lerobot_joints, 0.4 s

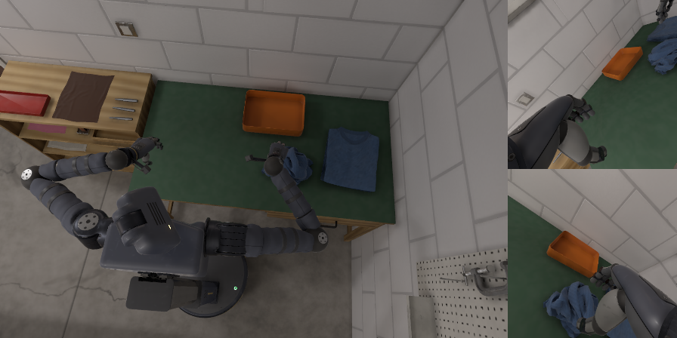R joints 8 65 -8 128 40 -78 47, 477 -357 1105, 7 -1 -100, 98 -17 7, 69, tips 15 5 124, 21 89 125, 4 89 125, -13 89 122, -28 91 108. L joints 73 61 -70 142 54 -76 58, 421 145 1173, 8 -3 -100, -92 39 -9, 60, tips 15 -9 124, 21 -85 125, 4 -84 125, -13 -85 121, -28 -87 110. Torso joints 851. Base. Camera -73 -303 2361, 36 2 -93, 7 -100 0
{"right_j1.pos": 8.5, "right_j2.pos": 64.6, "right_j3.pos": -7.7, "right_j4.pos": 127.5, "right_j5.pos": 40.3, "right_j6.pos": -77.8, "right_j7.pos": 47.2, "right_grip.pos": 72, "right_thumb_x.pos": 15.2, "right_thumb_y.pos": 4.6, "right_thumb_z.pos": 124.3, "right_index_x.pos": 20.9, "right_index_y.pos": 89.2, "right_index_z.pos": 125.3, "right_middle_x.pos": 4.0, "right_middle_y.pos": 88.8, "right_middle_z.pos": 125.4, "right_ring_x.pos": -12.9, "right_ring_y.pos": 89.2, "right_ring_z.pos": 122.0, "right_little_x.pos": -27.5, "right_little_y.pos": 91.4, "right_little_z.pos": 108.5, "left_j1.pos": 73.3, "left_j2.pos": 60.8, "left_j3.pos": -70.1, "left_j4.pos": 142.2, "left_j5.pos": 53.7, "left_j6.pos": -76.3, "left_j7.pos": 58.5, "left_grip.pos": 63, "left_thumb_x.pos": 14.8, "left_thumb_y.pos": -9.0, "left_thumb_z.pos": 124.2, "left_index_x.pos": 20.6, "left_index_y.pos": -84.6, "left_index_z.pos": 125.3, "left_middle_x.pos": 3.9, "left_middle_y.pos": -84.0, "left_middle_z.pos": 125.3, "left_ring_x.pos": -12.9, "left_ring_y.pos": -84.7, "left_ring_z.pos": 121.2, "left_little_x.pos": -27.5, "left_little_y.pos": -86.7, "left_little_z.pos": 109.5, "t1.pos": 850.8, "forward.pos": 0.0, "left.pos": 0.0, "turn_left.pos": 0.0}

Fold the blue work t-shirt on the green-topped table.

{"right_j1.pos": 11.3, "right_j2.pos": 58.0, "right_j3.pos": -16.3, "right_j4.pos": 118.4, "right_j5.pos": 35.8, "right_j6.pos": -70.0, "right_j7.pos": 39.2, "right_grip.pos": 73, "right_thumb_x.pos": 15.3, "right_thumb_y.pos": 4.2, "right_thumb_z.pos": 124.3, "right_index_x.pos": 20.9, "right_index_y.pos": 89.5, "right_index_z.pos": 125.2, "right_middle_x.pos": 4.1, "right_middle_y.pos": 89.0, "right_middle_z.pos": 125.4, "right_ring_x.pos": -12.9, "right_ring_y.pos": 89.4, "right_ring_z.pos": 122.0, "right_little_x.pos": -27.5, "right_little_y.pos": 91.8, "right_little_z.pos": 108.5, "left_j1.pos": 73.3, "left_j2.pos": 60.8, "left_j3.pos": -70.1, "left_j4.pos": 142.2, "left_j5.pos": 53.7, "left_j6.pos": -76.3, "left_j7.pos": 58.4, "left_grip.pos": 63, "left_thumb_x.pos": 14.9, "left_thumb_y.pos": -9.1, "left_thumb_z.pos": 124.2, "left_index_x.pos": 20.6, "left_index_y.pos": -84.8, "left_index_z.pos": 125.3, "left_middle_x.pos": 4.2, "left_middle_y.pos": -84.3, "left_middle_z.pos": 125.3, "left_ring_x.pos": -13.0, "left_ring_y.pos": -84.7, "left_ring_z.pos": 121.1, "left_little_x.pos": -27.4, "left_little_y.pos": -86.4, "left_little_z.pos": 109.6, "t1.pos": 850.8, "forward.pos": -0.1, "left.pos": 0.0, "turn_left.pos": 0.0}
